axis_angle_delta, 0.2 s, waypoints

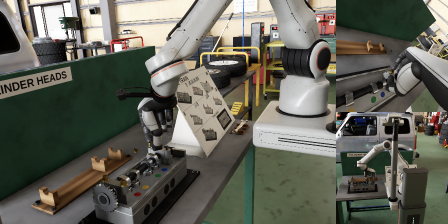R 437 370 119, 1 -1 -100, 71 -70 2, 9, tips 24 45 155, 25 90 157, 9 61 105, -14 57 93, -31 56 85. Base. Camera -13 1051 476, 47 -83 -29, -88 -48 -6

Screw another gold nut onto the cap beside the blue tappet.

position: -1.2 -0.8 0.0; rotation: 0.47 0.28 -0.84 0.3; gripper: 0.8; thumb: 0.0 0.0 0.0; index: 0.0 -0.2 -0.1; middle: 0.0 0.1 0.0; ring: 0.0 0.0 0.0; little: 0.0 0.0 0.0
base: 0.0 0.0 0.0
